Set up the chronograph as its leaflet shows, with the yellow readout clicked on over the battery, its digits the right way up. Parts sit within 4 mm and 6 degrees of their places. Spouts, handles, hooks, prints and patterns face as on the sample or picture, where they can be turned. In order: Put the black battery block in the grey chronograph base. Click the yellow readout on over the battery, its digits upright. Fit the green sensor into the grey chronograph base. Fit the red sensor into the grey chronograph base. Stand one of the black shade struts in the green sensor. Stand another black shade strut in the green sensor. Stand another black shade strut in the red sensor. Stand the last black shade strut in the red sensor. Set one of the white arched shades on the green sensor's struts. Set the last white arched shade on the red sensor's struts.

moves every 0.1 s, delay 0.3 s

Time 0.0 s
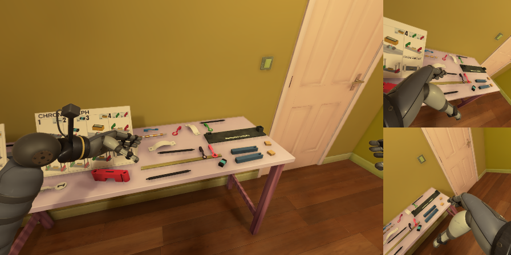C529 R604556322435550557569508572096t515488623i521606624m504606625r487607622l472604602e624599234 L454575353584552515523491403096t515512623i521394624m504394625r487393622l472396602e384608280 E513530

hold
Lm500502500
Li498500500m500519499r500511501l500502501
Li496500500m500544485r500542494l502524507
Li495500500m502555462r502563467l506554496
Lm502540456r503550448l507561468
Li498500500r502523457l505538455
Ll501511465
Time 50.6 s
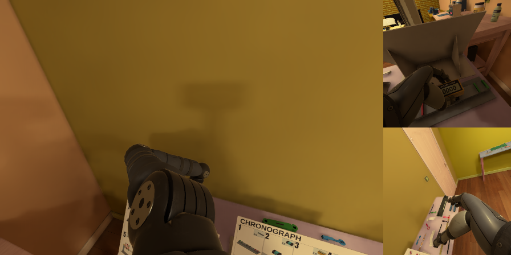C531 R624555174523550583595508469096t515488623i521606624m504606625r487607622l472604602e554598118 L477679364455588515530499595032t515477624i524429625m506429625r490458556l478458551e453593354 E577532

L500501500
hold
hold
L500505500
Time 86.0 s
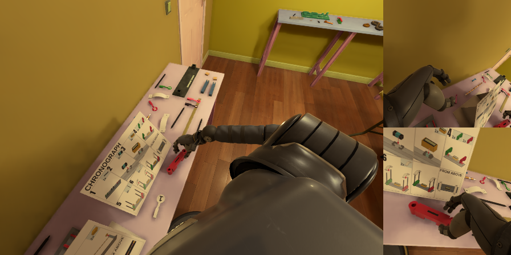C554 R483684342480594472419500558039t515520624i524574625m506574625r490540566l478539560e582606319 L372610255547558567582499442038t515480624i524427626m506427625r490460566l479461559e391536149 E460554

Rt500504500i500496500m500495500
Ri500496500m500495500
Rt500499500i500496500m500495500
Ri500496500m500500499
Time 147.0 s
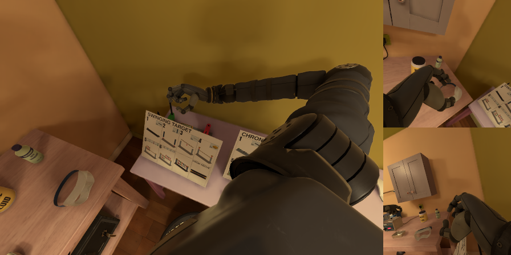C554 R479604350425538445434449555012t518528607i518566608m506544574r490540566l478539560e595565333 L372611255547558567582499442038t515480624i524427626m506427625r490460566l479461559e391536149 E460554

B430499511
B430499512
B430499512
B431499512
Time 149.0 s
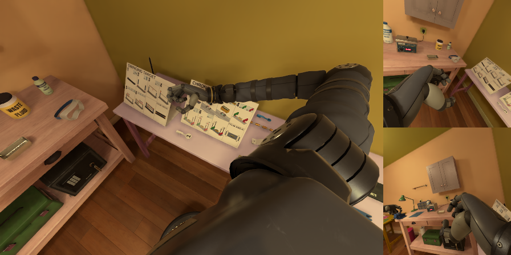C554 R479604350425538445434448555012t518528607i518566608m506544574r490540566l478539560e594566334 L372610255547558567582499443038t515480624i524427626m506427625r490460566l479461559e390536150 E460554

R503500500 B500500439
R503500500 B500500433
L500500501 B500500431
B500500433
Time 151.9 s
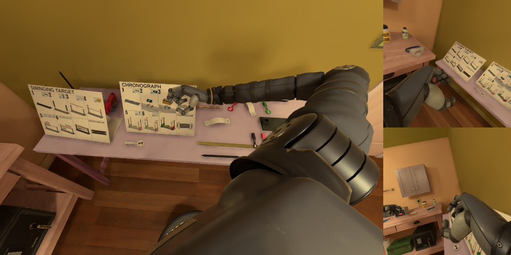C554 R479605350425538445434449555012t518528607i518566608m506544574r490540566l478539560e594566334 L372611255547558567582499443038t515480624i524427626m506427625r490460566l479461559e390536149 E460554

L500501500
R502501500500499500500i500499500
R507505499502496501500
R513509497505493502500
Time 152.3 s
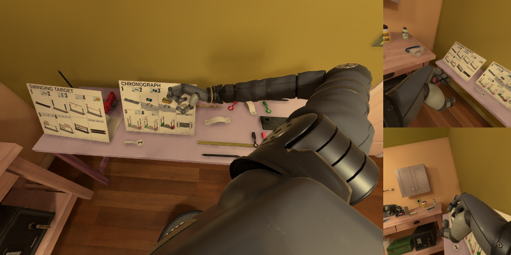C554 R479604350425538445434449555012t518528607i518566608m506544574r490540566l478539560e594565334 L372610255547558567582499443038t515480624i524427626m506427625r490460566l479461559e390536149 E460554

R520515496507490502500
R525519495508487502500
R527521495509486503500
R527521495510486503500
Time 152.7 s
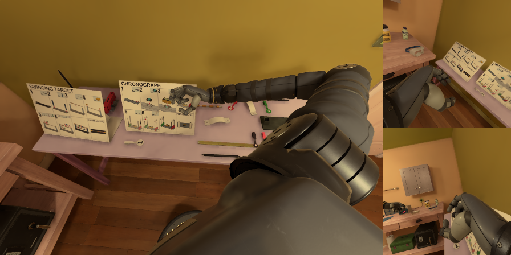C554 R482606349428539443432446549011t518528607i518565608m506544574r490540566l478539560e594566334 L372610255547558567582499443038t515480624i524427626m506427625r490460566l479461559e390536149 E460554

R526521495511486502500
R524521495511485502500
R523521494512485502500
R522520494512486502500
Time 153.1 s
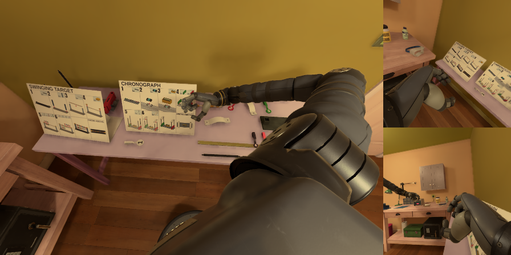C554 R494615346439545435427437526011t518528607i518565608m506544574r490540566l478539560e593569334 L372610255547558567582499442038t515480624i524427626m506427625r490460566l479461559e390536149 E460554

R522520495512487502500
R521520495512487502500
R519519496512486502500
R518518495512486501500
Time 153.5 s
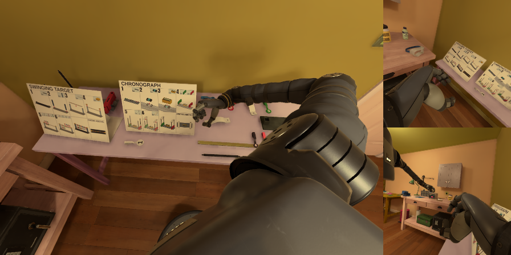C554 R505625344451555432426433499011t518528607i518565608m506544574r490540566l478539560e591573334 L372610255547558567582499442038t515480624i524427626m506427625r490460566l479461559e390536149 E460554

R517519495512487501500
R517518495512487501500
R516518495513487501500
R514518496513487501500
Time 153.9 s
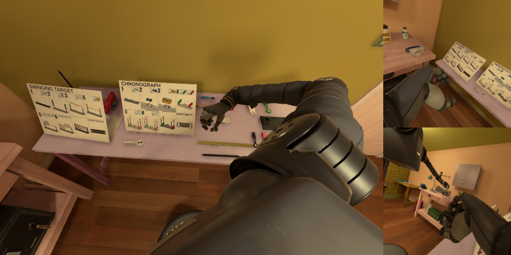C554 R515634342463566435431433471011t518528607i518565608m506544574r490540566l478539560e589576335 L372610255547558567582499443038t515480624i524427626m506427625r490460566l479461559e390536149 E460554

R513518496513488500500
R513517495513488500500
R512517495513487500500
R511517495513487500500
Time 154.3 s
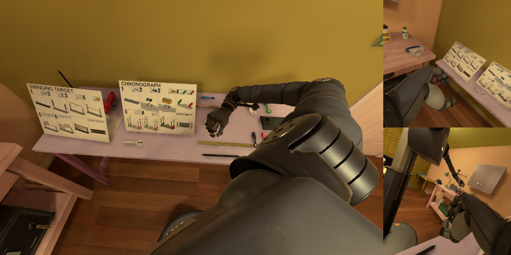C554 R522642340474578442441440446011t518528607i518565608m506544574r490540566l478539560e588577336 L372610255547558567582499442038t515480624i524427626m506427625r490460566l479461559e390536149 E460554

R509517496513488500500
R509516496513488499500
R508516496514488499500
R507516496514488499500
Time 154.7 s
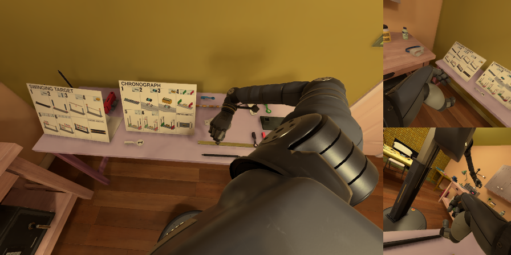C554 R528651339484588455453453425011t518528607i518565608m506544574r490540566l478539560e589576336 L372610255547558567582499442038t515480624i524427626m506427625r490460566l479461559e390536149 E460554

R506517496513488499500
R505517496513487498500
R504518496513487498500
R503518497512489498500
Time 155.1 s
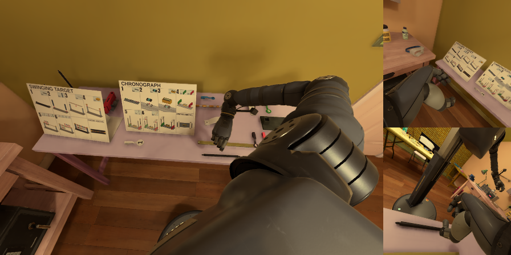C554 R532658338492596472468471410011t518528607i518565608m506544574r490540566l478539560e590575335 L372610255547558567582499442038t515480624i524427626m506427625r490460566l479461559e390536149 E460554

R502516497511490498500
R501514498509492499500
R501512499506494499500
R501509499
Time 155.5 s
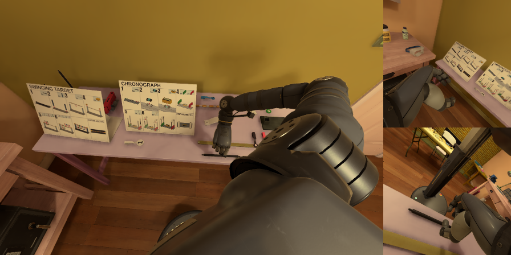C554 R534667337498599490485490402011t518528607i518565608m506544574r490540566l478539560e589576335 L372610255547558567582499442038t515480624i524427626m506427625r490460566l479461559e390536149 E460554

R501505499501499500500
hold
R501501500
hold
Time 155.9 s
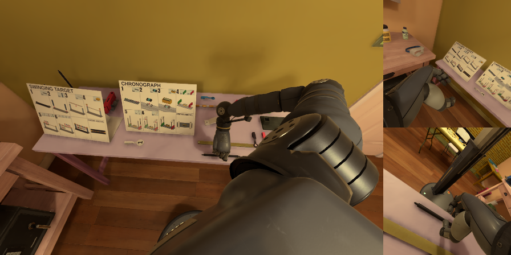C554 R534672336500600500494500400011t518528607i518565608m506544574r490540566l478539560e588578335 L372610255547558567582499442038t515480624i524427626m506427625r490460566l479461559e390536149 E460554

R500500500
hold
hold
R503503500
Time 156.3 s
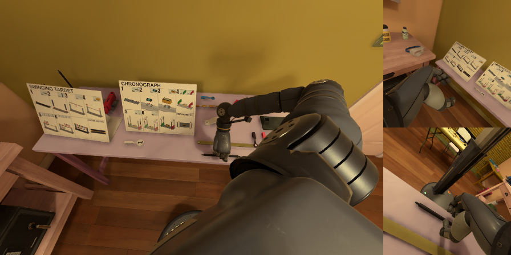C554 R535673336500600500495500400011t518528607i518565608m506544574r490540566l478539560e589578335 L372610255547558567582499442038t515480624i524427626m506427625r490460566l479461559e390536149 E460554

R507508499
R507513499
R505516499
R503514499
R501510499t500504500i500496500
R500506500t500505500i500495500
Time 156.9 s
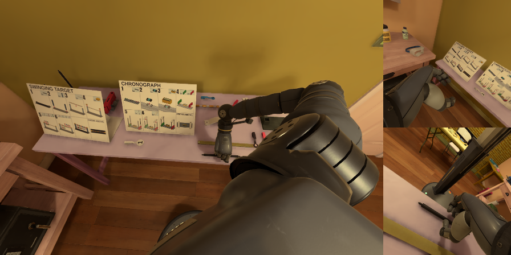C554 R537676336500600500495500400011t518528607i518565608m506544574r490540566l478539560e589579335 L372610255547558567582499442038t515480624i524427626m506427625r490460566l479461559e390536149 E460554

R500503500i500495500
Ri501495500
Rt500502500i501495500
Ri501495500 L500500500
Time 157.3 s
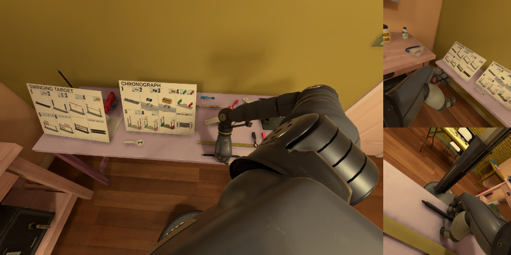C554 R537681336500600500495500400007t518531607i518562608m506544574r490540566l478539560e587582334 L372610255547558567582499442038t515480624i524427626m506427625r490460566l479461559e390536149 E460554

Rt500503499i500495500
Rt500500499i500499500
Rt500502498i500498498m500500498r500501498l501500498
R500498501t501503498i501497498m500500497r500500497
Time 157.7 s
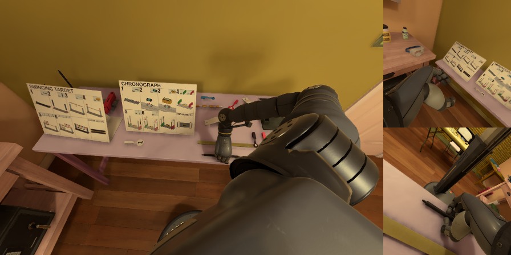C554 R537681336500600500495500400002t518534607i519557608m507544574r490540566l478539560e587582334 L372610255547558567582499442038t515480624i524427626m506427625r490460566l479461559e390536149 E460554

R500493501t501505498i501496498m500500497r500500497l501501497
R500488500m500500497r500500497
R500486500m500500497r500500497l501500498
R500490500m500500497r500500497l500500498
